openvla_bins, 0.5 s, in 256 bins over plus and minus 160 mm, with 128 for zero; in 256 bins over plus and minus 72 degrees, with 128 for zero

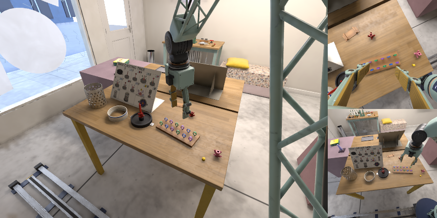R 84 -1 772, 8 76 64, 47 54 -70, 100. Base. Camera 651, 0 -80 -59

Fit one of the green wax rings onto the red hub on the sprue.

114 179 132 144 120 95 70 128 128 128
